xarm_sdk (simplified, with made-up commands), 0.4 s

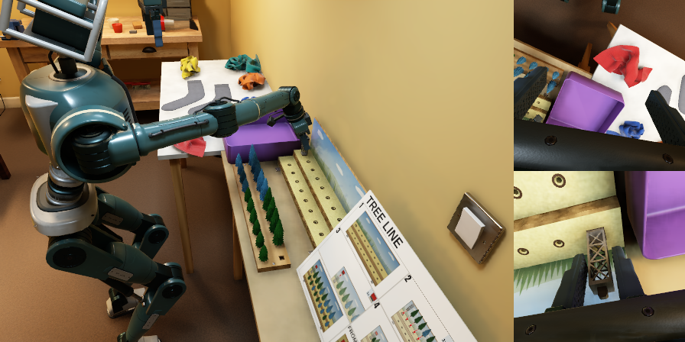R 711 -99 82, 37 -9 -92, 24 97 0, 29. L 269 103 446, 0 0 -100, 0 100 0, 110. Base. Camera 86 -974 758, 35 71 -61, 90 -42 3
right.set_servo_cartesian([710.8, -99.4, 82.3, 179.9, 22.6, 166.3])
right.set_gripper_position(222)
left.set_servo_cartesian([269.2, 103.3, 445.6, -179.9, 0.0, -179.9])
left.set_gripper_position(850)
base.move(0.0, 0.0, 0.0)

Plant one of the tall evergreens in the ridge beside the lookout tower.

right.set_servo_cartesian([676.0, -93.1, 124.9, 180.1, 22.0, 166.4])
right.set_gripper_position(276)
base.move(-0.1, -0.1, 0.0)
